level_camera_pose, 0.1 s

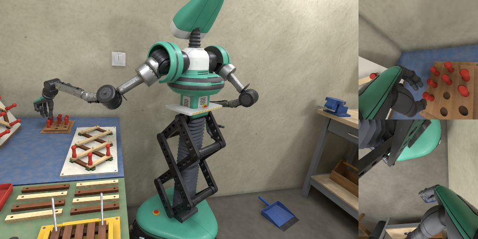R 323 575 1396, 79 28 -54, -18 95 24, 96, tips 15 -12 123, 21 106 124, 4 106 125, -13 107 122, -28 104 102. L -696 472 1201, 1 100 0, 87 -1 -49, 26, tips 15 -26 124, 24 -67 125, 6 -68 125, -10 -40 66, -21 -39 59. Base. Camera 557, 3 34 94, 100 -9 0
R581644599579528446482595524096t500500500i500500500m500500500r500500500l500500500 L326618550501600500587499451026t500500500i500500500m500500500r500500500l500500500 B500500500

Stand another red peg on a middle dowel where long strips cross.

L326619550500600500587500451026t500500501m500501500l499500500
